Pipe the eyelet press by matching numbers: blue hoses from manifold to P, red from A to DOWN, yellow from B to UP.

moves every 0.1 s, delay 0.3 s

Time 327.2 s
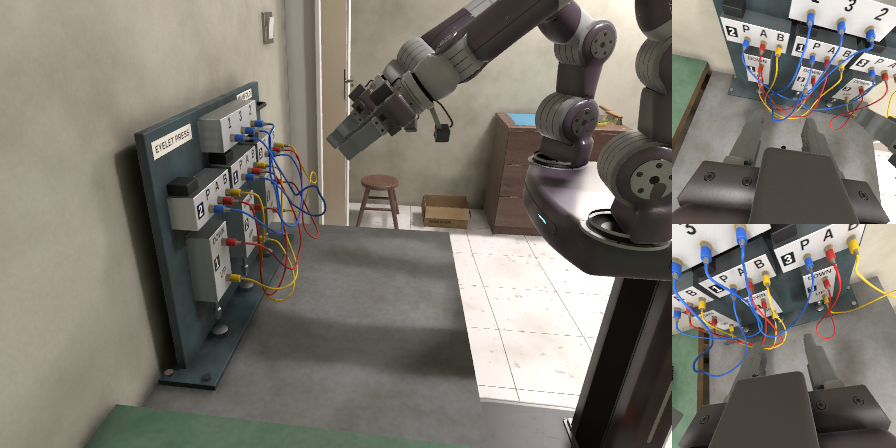C525 R498563493429570502517514598049e598496508 L502557449426566511514499599050e602481427

R510492516502500500500
R503496506
hold
hold
hold
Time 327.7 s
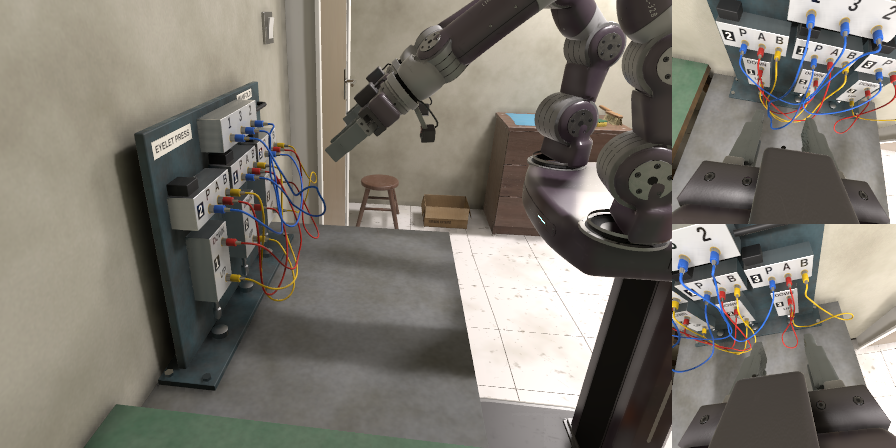C525 R505557509426567510513500599049e610489513 L497557450426567510514500599050e596482429

R502499500
L501498499
L500498499
hold
hold
hold
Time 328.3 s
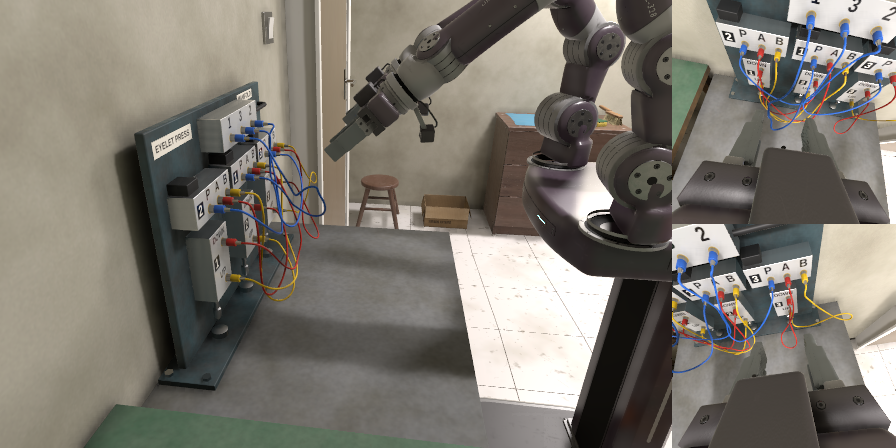C525 R505557509426567510514500599049e610489513 L497557450426567510514500599050e596482429

hold
hold
hold
hold
hold
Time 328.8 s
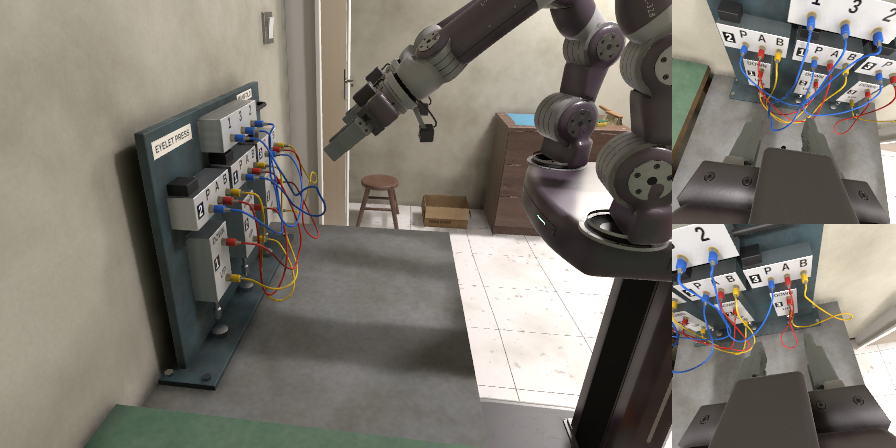C525 R505557509426567510514500599049e610489513 L497557450426567510514500599050e596482429

hold
hold
hold
hold
hold
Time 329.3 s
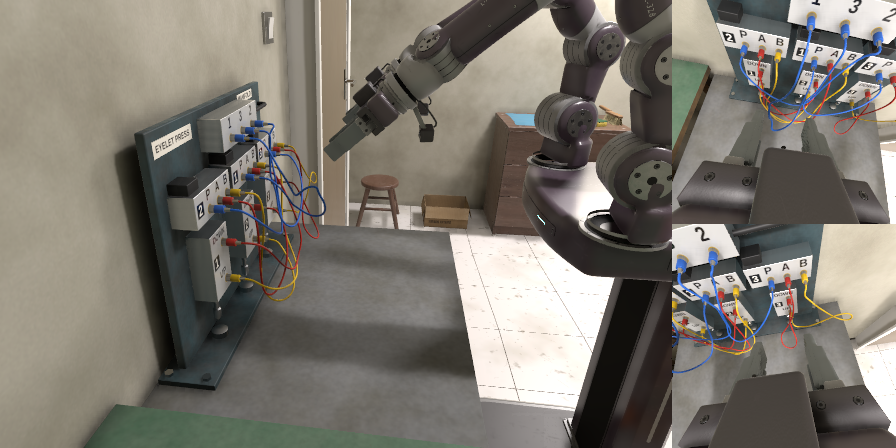C525 R505557509426567510514500599049e610489513 L497557450426567510514500599050e596482429

done
